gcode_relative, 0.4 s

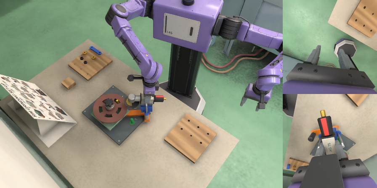R 543 -14 998, 5 -10 -99, 89 46 0, 36. L 402 451 1021, 0 0 -100, 1 -100 0, 59. Base. Camera 1121 276 1965, -50 -28 -82, -43 90 -4

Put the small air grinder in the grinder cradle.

T1 G91 G1 X0.5 Y-0.8 Z-12.3 A-0.3 B-0.1 C0.0 S25.7
